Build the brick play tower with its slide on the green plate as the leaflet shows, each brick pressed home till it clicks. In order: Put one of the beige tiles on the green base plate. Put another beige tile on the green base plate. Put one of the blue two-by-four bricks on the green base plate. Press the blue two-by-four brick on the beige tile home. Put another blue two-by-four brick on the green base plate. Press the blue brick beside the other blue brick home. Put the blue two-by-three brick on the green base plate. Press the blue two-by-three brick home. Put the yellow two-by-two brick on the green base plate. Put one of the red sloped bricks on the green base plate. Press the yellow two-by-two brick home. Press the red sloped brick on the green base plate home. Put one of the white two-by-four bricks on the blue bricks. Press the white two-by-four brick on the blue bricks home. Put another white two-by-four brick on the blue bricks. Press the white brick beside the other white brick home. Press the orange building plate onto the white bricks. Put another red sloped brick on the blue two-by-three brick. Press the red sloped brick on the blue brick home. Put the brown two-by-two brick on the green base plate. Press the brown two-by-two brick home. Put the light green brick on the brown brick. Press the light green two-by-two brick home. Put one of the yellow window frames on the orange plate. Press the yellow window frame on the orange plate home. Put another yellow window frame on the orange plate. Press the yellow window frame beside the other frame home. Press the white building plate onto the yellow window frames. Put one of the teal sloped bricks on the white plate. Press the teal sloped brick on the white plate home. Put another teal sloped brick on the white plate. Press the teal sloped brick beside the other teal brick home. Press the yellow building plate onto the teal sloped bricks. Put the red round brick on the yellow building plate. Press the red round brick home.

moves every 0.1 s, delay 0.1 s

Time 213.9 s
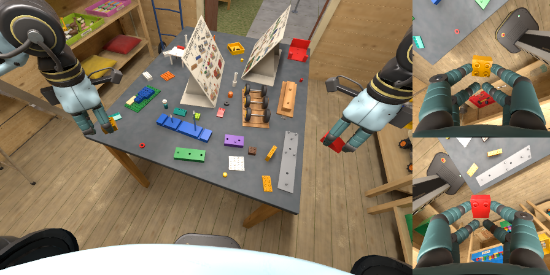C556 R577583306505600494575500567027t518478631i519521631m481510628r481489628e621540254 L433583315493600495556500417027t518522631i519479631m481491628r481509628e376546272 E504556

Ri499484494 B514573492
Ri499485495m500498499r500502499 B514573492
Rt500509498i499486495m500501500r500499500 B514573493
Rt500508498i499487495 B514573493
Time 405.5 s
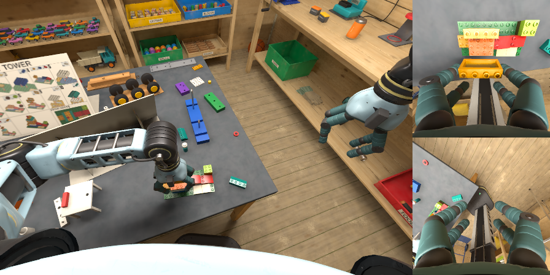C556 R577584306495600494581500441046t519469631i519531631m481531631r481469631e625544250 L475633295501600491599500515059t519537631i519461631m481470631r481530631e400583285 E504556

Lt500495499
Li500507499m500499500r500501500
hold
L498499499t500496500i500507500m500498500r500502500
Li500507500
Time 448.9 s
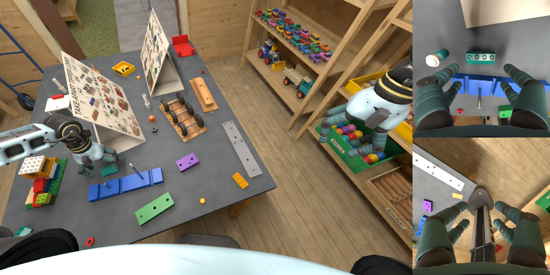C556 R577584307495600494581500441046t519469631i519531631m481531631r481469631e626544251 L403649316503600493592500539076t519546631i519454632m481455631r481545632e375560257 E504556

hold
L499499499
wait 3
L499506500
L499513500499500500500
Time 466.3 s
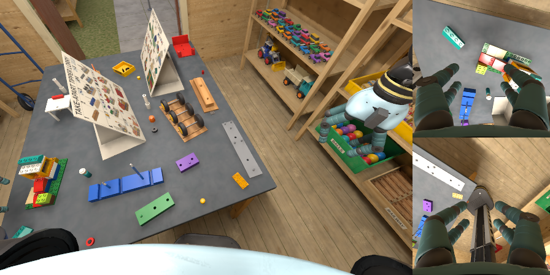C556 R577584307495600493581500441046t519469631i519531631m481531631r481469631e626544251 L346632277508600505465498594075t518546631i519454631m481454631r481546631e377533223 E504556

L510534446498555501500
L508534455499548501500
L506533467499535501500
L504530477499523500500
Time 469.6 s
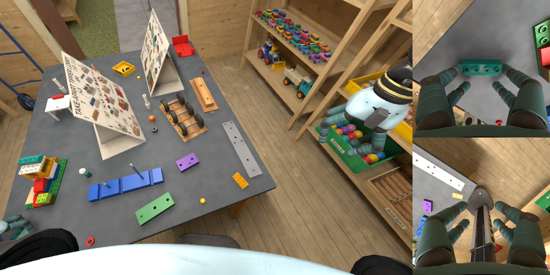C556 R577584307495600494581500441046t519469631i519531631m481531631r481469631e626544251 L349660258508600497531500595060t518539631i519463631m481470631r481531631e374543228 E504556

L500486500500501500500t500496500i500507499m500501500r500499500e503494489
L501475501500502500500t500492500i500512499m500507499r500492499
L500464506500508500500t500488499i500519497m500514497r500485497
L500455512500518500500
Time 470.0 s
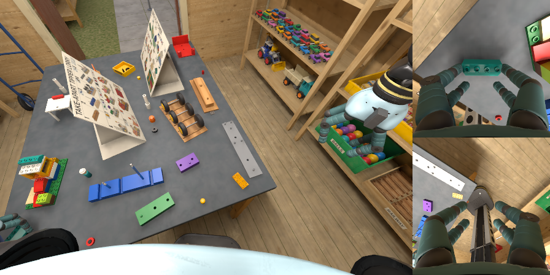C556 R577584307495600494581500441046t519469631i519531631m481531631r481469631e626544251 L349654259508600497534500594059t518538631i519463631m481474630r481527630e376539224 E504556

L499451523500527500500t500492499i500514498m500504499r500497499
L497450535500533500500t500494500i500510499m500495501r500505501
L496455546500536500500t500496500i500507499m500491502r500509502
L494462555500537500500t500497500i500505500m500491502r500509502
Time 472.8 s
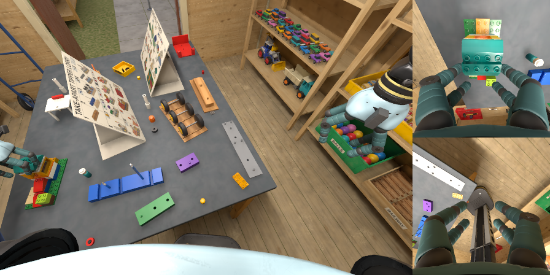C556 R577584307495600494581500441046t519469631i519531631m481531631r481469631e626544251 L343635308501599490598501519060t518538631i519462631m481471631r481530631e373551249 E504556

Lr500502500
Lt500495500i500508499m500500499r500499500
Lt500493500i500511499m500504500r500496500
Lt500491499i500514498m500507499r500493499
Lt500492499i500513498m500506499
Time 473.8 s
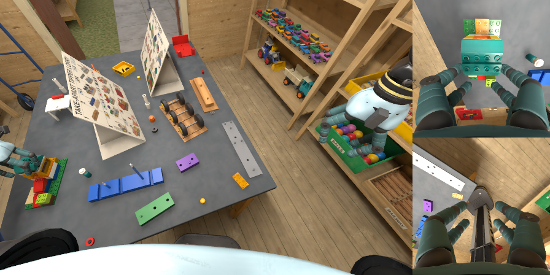C556 R577584307495600494581500441046t519469631i519531631m481531631r481469631e626544251 L343635308501599490598501519059t518538631i519463631m481473630r481528630e373551249 E504556

Lt500497500m500497500r500503500
Li500506499m500498500r500502500
Lt500496500i500507499m500500499r500500499
Lt500493499i500511498m500504499r500496499
Lt500491499i500513498m500506499r500493499
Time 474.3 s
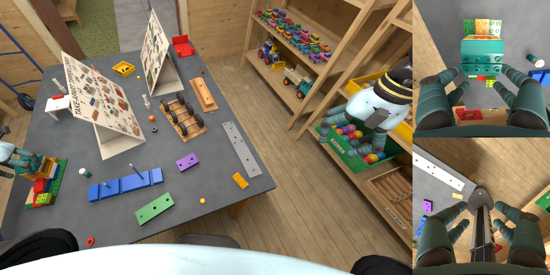C556 R577584307495600494581500441046t519469631i519531631m481531631r481469631e626544251 L342636308501599490598501519059t518539631i519463631m481471630r481530630e373552250 E504556

L501500499t500493500i500510499m500504500r500495500
Lt500498500i500503500m500499500r500501500
Lt500502500i500498500m500495500r500506500
Lt500504500i500497500m500493500r500508500
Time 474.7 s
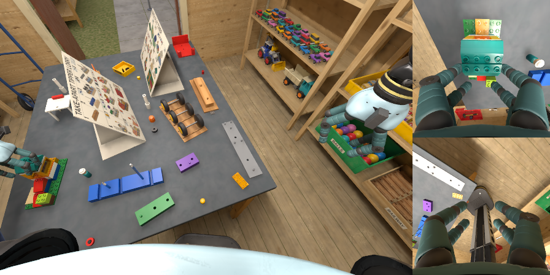C556 R577584307495600494581500441046t519469631i519531631m481531631r481469631e626544251 L343636308501599490598501519061t518539631i519462631m481473630r481528630e373552250 E504556

Lt500506500i500495500m500492500r500509500
Lt500507500i500492500m500486501r500513501
Lt500502500i500495500r500511501
Li500498500m500491501
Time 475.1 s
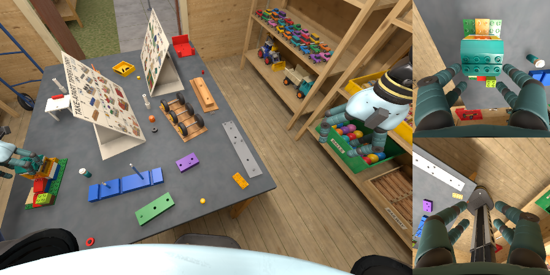C556 R577584307495600494581500441046t519469631i519531631m481531631r481469631e626544251 L343636308501599490598501519074t518546631i519456631m481460631r481540631e373552250 E504556

L501498499
L500494499
L500489499r500501500
L500486499
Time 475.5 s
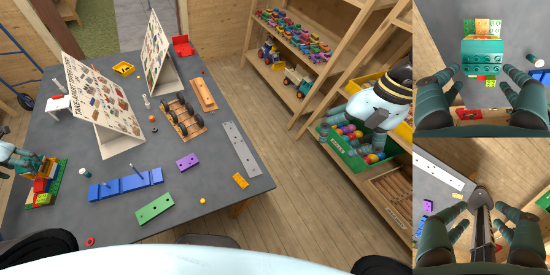C556 R577584307495600494581500441046t519469631i519531631m481531631r481469631e626544251 L343635308501599490598501519072t518544631i519456631m481457631r481543631e373551249 E504556

L501486499
L504488496501499497500
L508492493501499495500t500494500i500506500m500505500r500494500
L507495494501500495500t500488500i500512500m500511500r500488500
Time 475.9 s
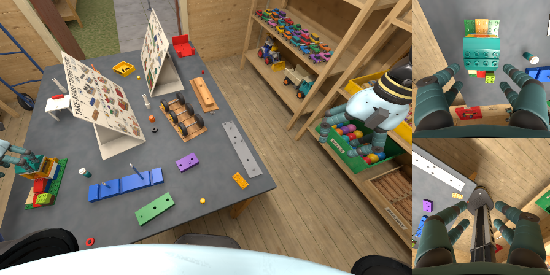C556 R577584307495600494581500441046t519469631i519531631m481531631r481469631e626544251 L344631307504600491598498520070t518543631i519456631m481457631r481543631e373550247 E504556

Lt500488500i500512500m500511500
Lt500488500i500512500m500511500r500488500
L501499499t500489500i500512500m500512500r500488500
Lt500496499i500506499m500506499r500494499
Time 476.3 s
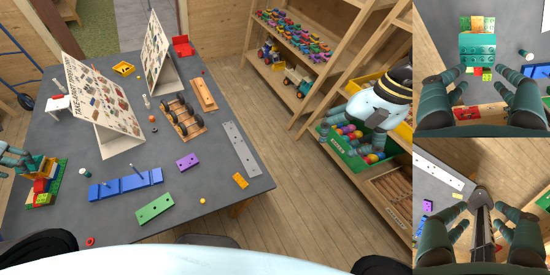C556 R577584307495600494581500441046t519469631i519531631m481531631r481469631e626544251 L345630306506599491598496520041t518528631i519470631m481470631r481529631e373549246 E504556

Lt500487496i500520494m500520494r500480494
Lt500497500i500505499m500506499r500495499
Lt500488497i500518494m500518494r500482494
Lt500503502i500495502m500495502r500506502
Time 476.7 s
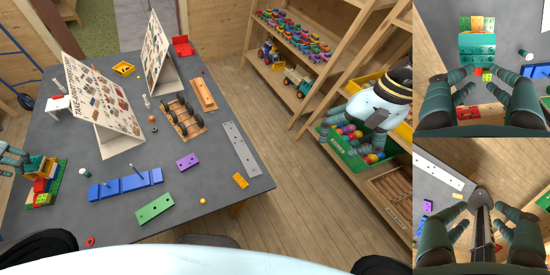C556 R577584307495600494581500441046t519469631i519531631m481531631r481469631e626544251 L345630306506599491598496520020t518519630i519483629m481483629r481517629e373549246 E504556

Lt500498501i500500502m500500502r500500502
Lt500500502i500498503m500498503r500502503
Lt500497501i500501502m500501502r500499502
Lt500496501i500503501m500503501r500497501
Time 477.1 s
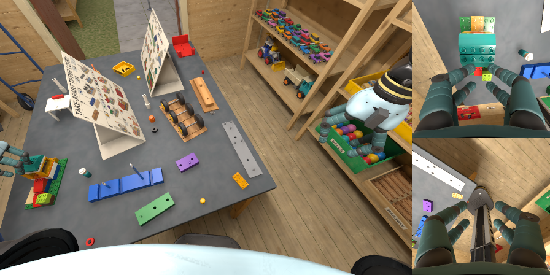C556 R577584307495600494581500441046t519469631i519531631m481531631r481469631e626544251 L345630306506599491598496520018t518517631i519483630m481483631r481516631e373549246 E504556

Lt500496500i500504500m500504500r500496500
Lt500495500i500505500m500505500r500495500
Lt500494500i500505500m500505500r500495500
Lt500495500i500504500m500505500r500496500
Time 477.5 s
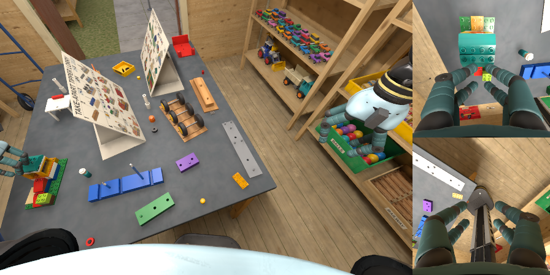C556 R577584307495600494581500441046t519469631i519531631m481531631r481469631e626544251 L345630306506599491598496520008t518512631i519488631m481488631r481512631e373549246 E504556

Lt500495500i500504500m500505500r500495500
Lt500495500i500505500m500505500r500495500
L501500499t500495500m500505500r500495500
L501503499i500504500m500504500r500496500
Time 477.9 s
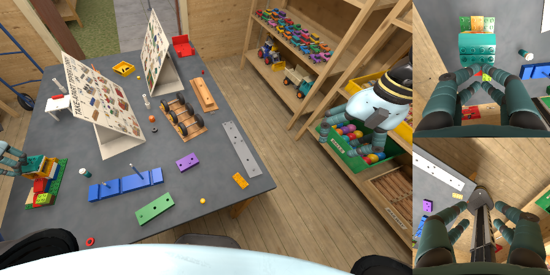C556 R577584307495600494581500441046t519469631i519531631m481531631r481469631e626544251 L345630306506599491598496520000t518506632i519492631m481493631r481507631e373549246 E504556

L501507499t500493497i500510496m500510496r500490496
L500509499t500495498i500507497m500506497r500494497
L500509499
L500509499m500506497
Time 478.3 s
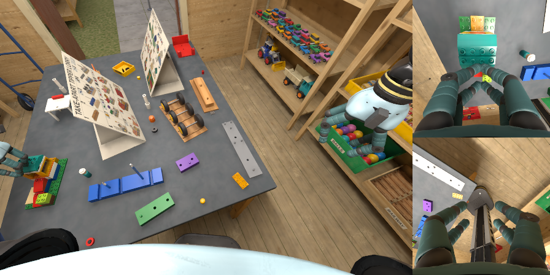C556 R577584307495600494581500441046t519469631i519531631m481531631r481469631e625544251 L344632307506599491598496520000t518505631i519493631m481494631r481506631e373550247 E504556

L499512499t500487493i500519490m500520489r500480489
L498514499t500478486i500532479m500532478r500468478
L498515500t500473482i500537472m500538470r500462470
L498516500
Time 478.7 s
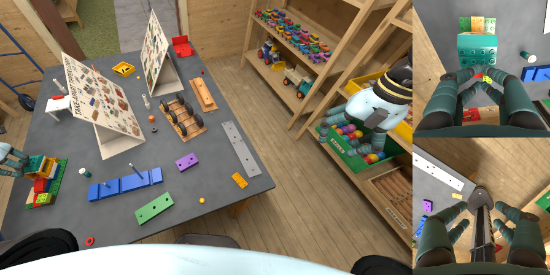C556 R577584307495600494581500441046t519469631i519531631m481531631r481469631e624544252 L343633307505600493598496520000t518504630i519494630m481495631r481505631e372550249 E504556

L498516500498500499500
hold
L498515500
L499510500
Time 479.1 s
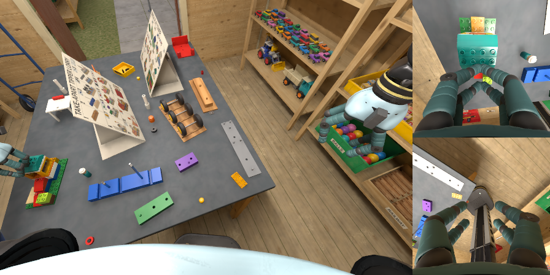C556 R576585307495600494581501441046t519469631i519531631m481531631r481469631e624544252 L342634308505600494598496520000t518503630i519494630m481495631r481505631e371551249 E504556

L500504500
L501498500
L501491499t500475483i500536473m500536471r500464471
L501484499t500486491i500524484m500524483r500476483
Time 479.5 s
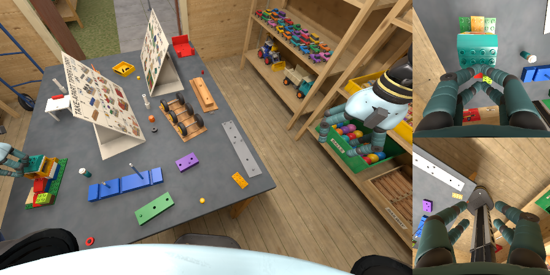C556 R577584307495600493581500441046t519469631i519531631m481531631r481469631e626544251 L345633307506599492598496520000t518503630i519494630m481495631r481505631e373550247 E504556

L501478498t500509499i500498498m500497497r500503497
L502477498t500525501i500477501m500476500r500524500
L502481498i500474502m500474501r500526501
L501488499t500519501i500478502
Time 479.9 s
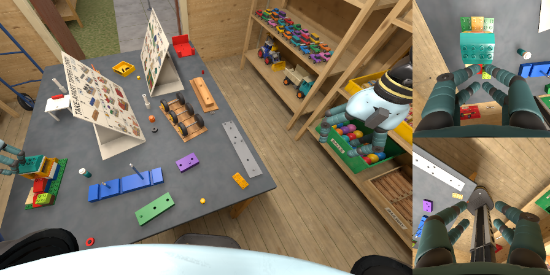C556 R577584307495600494581500441046t519469631i519531631m481531631r481469631e626544251 L345626306506599491598496520026t518523631i519480631m481480631r481520631e373548245 E504556

hold
Lr500504500
hold
hold
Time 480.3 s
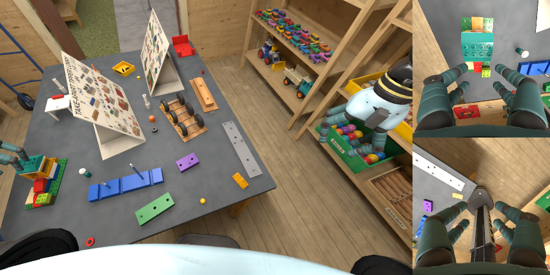C556 R577584307495600494581500441046t519469631i519531631m481531631r481469631e626544251 L345625306506599491598496520046t518531631i519469631m481469631r481531631e373548245 E504556

hold
Lt500502501i500498501m500498501r500502501
Lt500510502i500489502m500490502r500511502
Lt500520502i500477502m500477502r500523502
Lt500528500i500470500m500470500r500530500
Lt500525498i500474498m500474498r500526498
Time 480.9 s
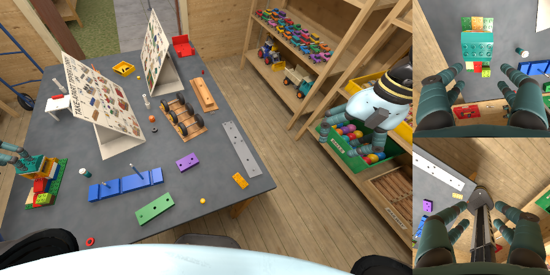C556 R577584307495600494581500441046t519469631i519531631m481531631r481469631e626544251 L345625306506599491598496520084t518550633i519450634m481450634r481550634e373548245 E504556

hold
hold
hold
hold
L503485499500502500500t500488500i500511500m500512500r500488500
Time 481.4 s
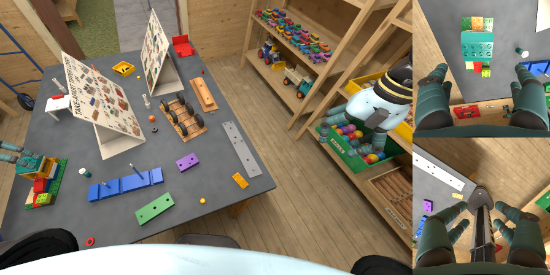C556 R577584307495600494581500441046t519469631i519531631m481531631r481469631e626544251 L345625306506599491598496520112t518566631i519435631m481435631r481565631e373548245 E504556

L507471499500505500500m500512500
L517457499501512500500t500489500i500511500m500511500r500489500
L529452499501519501500t500489499i500510499m500510499r500490499e500491482
L547457499501525501500t500489497i500510499m500510499r500489499e501491480
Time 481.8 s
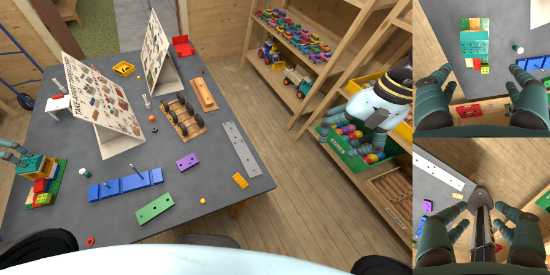C556 R577584307495600493581500441046t519469631i519531631m481531631r481469631e626544251 L348615306505599491599496512091t518553631i519446632m481447632r481553631e373545240 E504556

L562468499500528501500t500488492i500510496m500511495r500489494e501494483
L572484499500530500500t500483483i500512488m500512487r500487487e501495489
L577497499500530500500t500485484i500517483m500517483r500484483e500500496
L579508499500531500500t499489487i500515484m500514484r500486485
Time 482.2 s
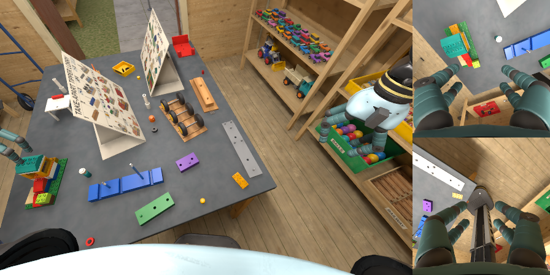C556 R577584307495600494581500441046t519469631i519531631m481531631r481469631e626544251 L368605307500600491598498479058t520534619i519460625m481461624r481539624e373543236 E504556

L579514499501531500500t499492493i500511488m500511489r500490489
L578519499501531499500t500492496i500509492m500508493r500492493
L578522499501531499500t500497498i500508495m500508496r500492496
L577523499501531499500t500496499i500508498m500507498r500495498
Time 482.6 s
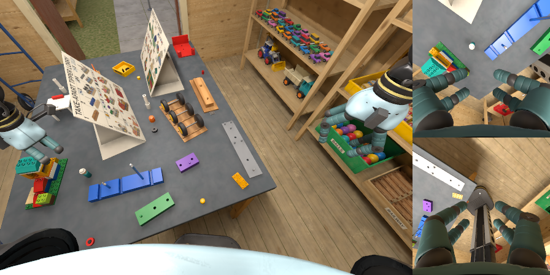C556 R577584307495600494581500441046t519469631i519531631m481531631r481469631e626544251 L393610308496600492584499446032t518523609i519475611m481475611r481525611e373545241 E504556

L577524499501531499500t500497500i500504499m500502499r500497499
L577524499501531498500t500498499i500502498m500502498r500497498
L577524499501531498500t500495498i500506496m500507496r500492496
L577523499501530499500t500498499i500503499m500503499r500497499
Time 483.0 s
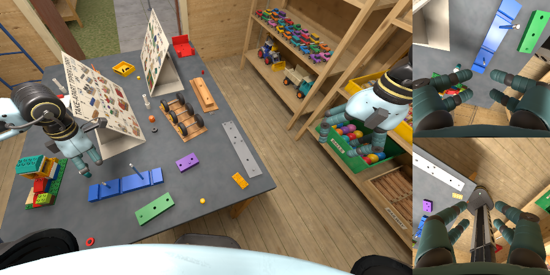C556 R577584307495600494581500441046t519469631i519531631m481531631r481469631e626544251 L419619308494600495560500420023t518520609i519480608m481479609r481520609e374553255 E504556

L576523499501530499500t500496499i500506498m500506498r500495498
L576523499502530499500t500502501i500498502m500498502r500502502e531536557
L575524499501531498500
L575523499501531498500
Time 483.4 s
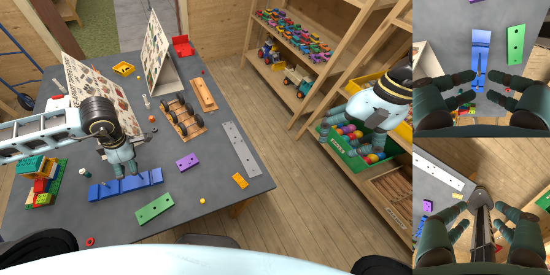C556 R577584307495600494581500441046t519469631i519531631m481531631r481469631e625544251 L445627308493600498528500404018t518518608i519484607m481483608r481517608e384566275 E504556

L575523499501531498500t500501501
L575523499502531498500
L575523499502531498500
L575523499502530498500
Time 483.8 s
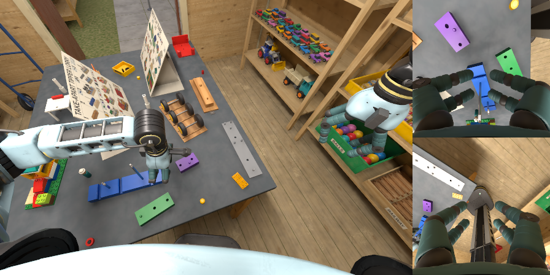C556 R577584306495600494581500441046t519469631i519531631m481531631r481469631e625544250 L470635309494600501492501400022t518519609i519481609m481481609r481519609e402577291 E504556

L575524499501530498500
L574524499501530498500
L574524500501531498500
L574523500501531498500
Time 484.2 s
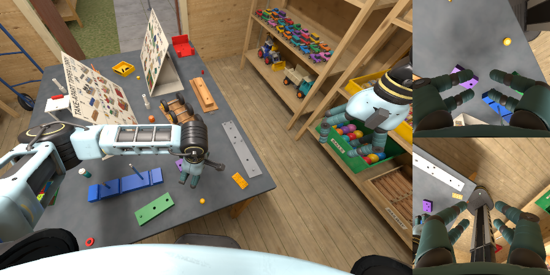C556 R577584306495600494581500441046t519469631i519531631m481531631r481469631e625544250 L495643309496600504458502409022t518519609i519481609m481481609r481519609e425582299 E504556

L573523500501530498500
L567521500501528498500
L560519501501525497500
L549515501500518498500
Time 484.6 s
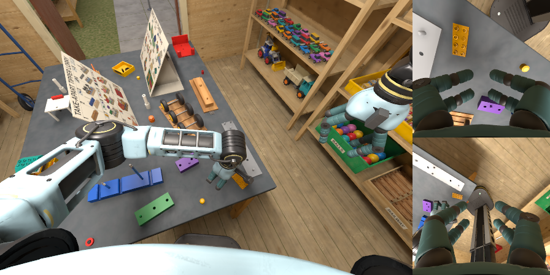C556 R577584306495600494581500441046t519469631i519531631m481531631r481469631e625544250 L519651310498600505430502429022t518519609i519481609m481481609r481519609e447583300 E504556

L539512501500512498500
L523507500e524504491
L511504500
hold
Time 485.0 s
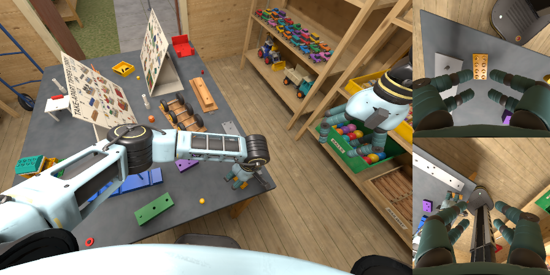C556 R576584306495600494581500441046t519469631i519531631m481531631r481469631e625544250 L532655310500600505421503439022t518519609i519481609m481481609r481519609e457584298 E504556

hold
hold
hold
hold
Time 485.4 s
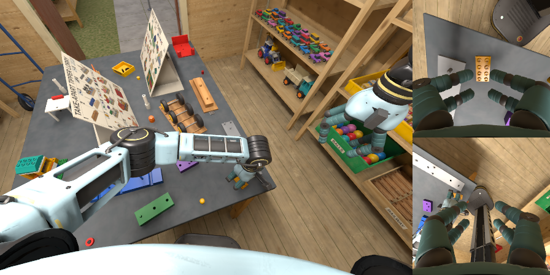C556 R577584306495600494581500441046t519469631i519531631m481531631r481469631e625544250 L533655310501600505421504439022t518519609i519481609m481481609r481519609e458585298 E504556

L498499500
L497500500
hold
hold
hold
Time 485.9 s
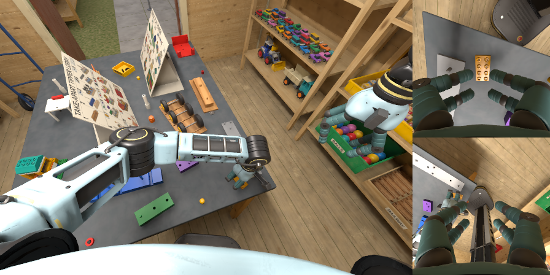C556 R577584306495600494581500441046t519469631i519531631m481531631r481469631e625544250 L532655310501600505421504439022t518519609i519481609m481481609r481519609e457585298 E504556

L499507499
L498514499
L498519499
L499520499
L499518499
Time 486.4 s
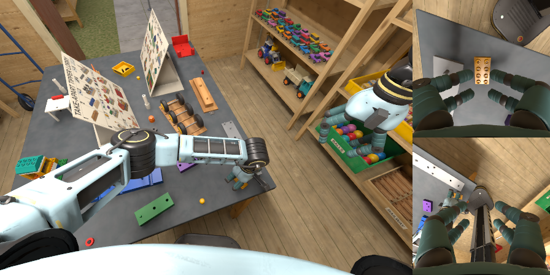C556 R577584306495600494581500441046t519469631i519531631m481531631r481469631e625544250 L532660310500600505421503439022t518519609i519481609m481481609r481519609e458587296 E504556

L499515499
L499511499
L499508499
L499505499
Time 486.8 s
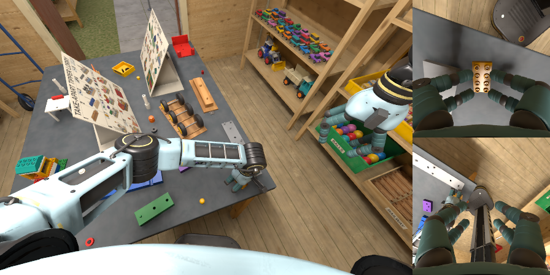C556 R577584306495600494581500441046t519469631i519531631m481531631r481469631e625544250 L532665311500600505421503439022t518519609i519481609m481481609r481519609e459588295 E504556

L499503499
hold
Lt500495500i500505500m500505500r500495500
hold
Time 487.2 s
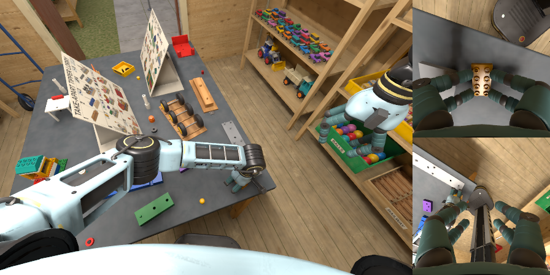C556 R577584306495600494581500441046t519469631i519531631m481531631r481469631e625544250 L532666310501600505421503439022t518519609i519481609m481481609r481519609e460588295 E504556

Lt500495500m500505500r500495500
Lt500500499i500499500m500505500r500495500
Lm500500499r500498500
Lt500497497i500503498m500503497r500497498
Lt500495498i500507497m500506496r500495496
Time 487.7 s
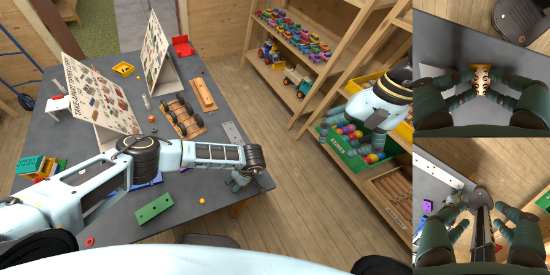C556 R577584306495600494581500441046t519469631i519531631m481531631r481469631e625544251 L532666311501600505421504439018t518517609i519483609m481485610r481514610e460588295 E504556

Lt500495498i500506497
Li500506497m500506496r500495496
Lt500496498m500507496r500494496
hold
Li500507496r500493495
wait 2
L499497499
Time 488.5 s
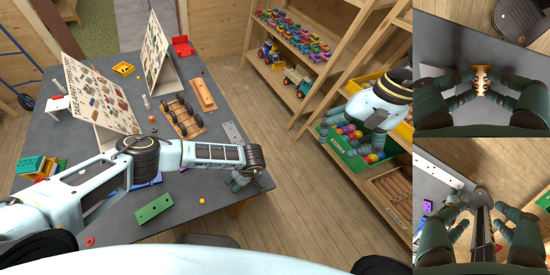C556 R577584306495600494581500441046t519469631i519531631m481531631r481469631e625544251 L532666310501600505421504439014t518515608i519484608m481485609r481514609e459588295 E504556

L499494499
L499491499
L499488499
L499486499
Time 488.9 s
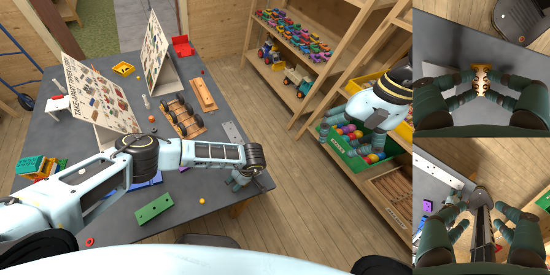C556 R577584306495600494581500441046t519469631i519531631m481531631r481469631e625544250 L532664310501600505421504439014t518515608i519484609m481485609r481514609e459587296 E504556

L498482500500499500500
L496474500500497500500
L492464500500493500500
L485453499500482500500e480489512
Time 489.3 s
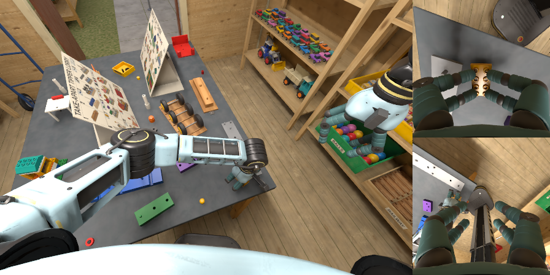C556 R576584306495600494581500441046t519469631i519531631m481531631r481469631e625544250 L531656311501600505423504437014t518515608i519484609m481485609r481514609e456585298 E504556

L474445499500472500500e472490512
L460443500500463500500
L446445501500458500500
L434452502500455500500
